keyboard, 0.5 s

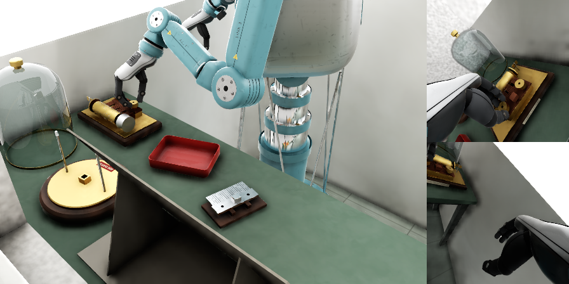R -69 522 1274, 0 100 0, -98 0 22, 55, tips 15 12 124, 21 82 126, 4 82 125. L -224 543 983, 0 100 0, 84 0 54, 18, tips 16 -29 124, 25 -63 126, 6 -62 125. Base. Camera 617, -1 57 82, 100 1 0

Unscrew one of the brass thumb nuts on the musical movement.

L> a1 r5 e48 z13 thumb 0 6 0 index 0 -8 -1 middle 0 -8 0
